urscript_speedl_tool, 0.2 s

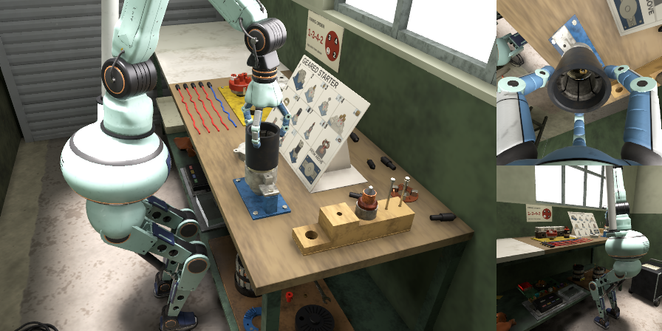R 39 524 950, 0 100 -1, 67 0 -74, 83, tips 0 -49 147, 43 24 147, -43 25 146. Base. Camera 1509, 0 55 84, 100 0 0

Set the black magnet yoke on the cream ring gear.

speedl(in_tool([-0.002, -0.002, 0.036, 0.00, 0.00, 0.00]), a=5)
rq_move(134)
set_thumb([0.000, 0.000, 0.000])
set_index([0.000, 0.000, 0.000])
set_middle([0.000, 0.000, 0.000])
set_base([0.000, 0.000, 0.00])
